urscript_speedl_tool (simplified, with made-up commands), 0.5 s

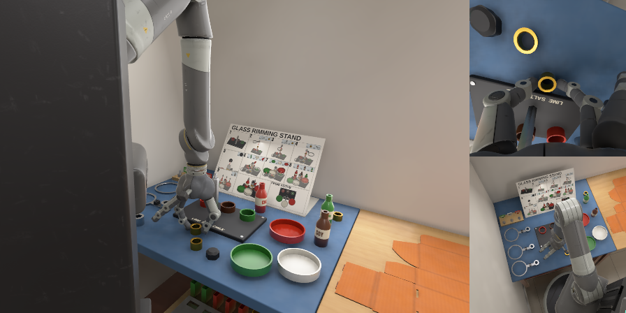R -98 473 812, 0 100 0, -95 0 30, 34, tips 0 -31 175, 30 125 157, 0 27 178, -30 125 157. Base. Camera 499, 1 29 96, 100 -5 0

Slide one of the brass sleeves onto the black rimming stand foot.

speedl(in_tool([0.000, 0.001, -0.019, 0.00, 0.00, 0.02]), a=5)
rq_move(231)
set_thumb([0.000, 0.017, -0.005])
set_index([0.000, -0.013, 0.013])
set_middle([0.000, -0.027, -0.009])
set_ring([0.000, -0.013, 0.013])
set_base([0.000, 0.000, 0.000])
